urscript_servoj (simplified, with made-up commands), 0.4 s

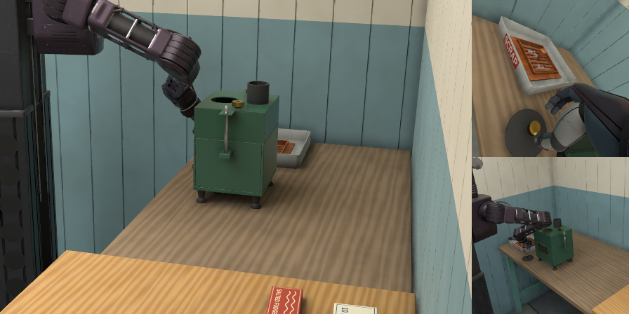R joints 70 13 -120 103 18 -65 102, 412 66 75, 0 0 -100, 94 34 0, 40, tips 13 13 104, 20 65 105, 5 66 105, -8 34 56, -18 33 50. Torso joints 711. Base. Camera 513 -1968 683, -1 95 -30, 100 2 3
servoj([1.2140, 0.2242, -2.0947, 1.8055, 0.3163, -1.1408, 1.7742])
rq_move(129)
set_thumb([0.013, 0.013, 0.104])
set_index([0.020, 0.065, 0.105])
set_middle([0.005, 0.066, 0.105])
set_ring([-0.008, 0.034, 0.056])
set_little([-0.018, 0.033, 0.050])
set_torso([0.711])
set_base([0.000, 0.000, 0.0000])

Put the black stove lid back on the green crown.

servoj([1.1233, 0.2245, -2.0743, 1.7184, 0.2533, -1.1025, 1.7451])
rq_move(130)
set_index([0.020, 0.066, 0.105])
set_little([-0.018, 0.033, 0.051])
set_base([0.000, 0.000, -0.0001])
